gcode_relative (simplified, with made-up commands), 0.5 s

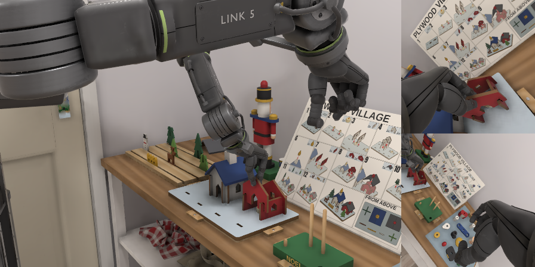R 500 -401 1117, 0 0 -100, 83 56 0, 24, tips 13 14 91, 14 65 91, 5 36 62, -9 34 55, -18 33 50. L 537 18 867, 4 6 -100, -89 -45 -6, 1, tips 13 -30 104, 20 -42 106, 5 -44 105, -9 -36 47, -18 -35 43. Base. Camera 203 -954 1280, 19 94 -27, 98 -21 -4

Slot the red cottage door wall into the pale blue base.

T1 G91 G1 X0.0 Y0.0 Z0.0 A0.0 B0.0 C0.0 S24.6
T2 G91 G1 X-0.3 Y0.1 Z-5.7 A0.0 B0.0 C0.0 S0.0
T2 M100 (thumb) 1.4 -8.1 -7.1
T2 M100 (index) -1.0 4.0 -2.0
T2 M100 (middle) 0.3 4.1 -2.9
